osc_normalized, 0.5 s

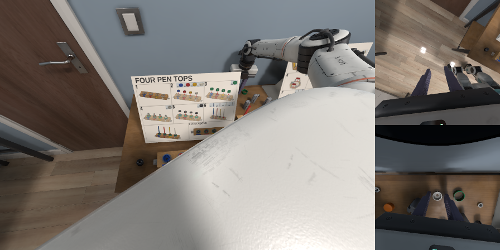R 462 -624 18, 1 0 -100, -60 -80 0, 44. L 340 410 309, 0 0 -100, 11 -99 0, 44. Base. Head -34 57. Camera 128 -40 557, 46 -31 -83, -57 -82 0

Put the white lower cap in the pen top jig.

[0.002, 0.001, 0.000, -0.002, -0.002, -0.004, 1.00, 0.000, 0.000, 0.000, 0.000, 0.000, 0.000, 0.31, 0.000, 0.000, 0.000, 0.000, 0.000]
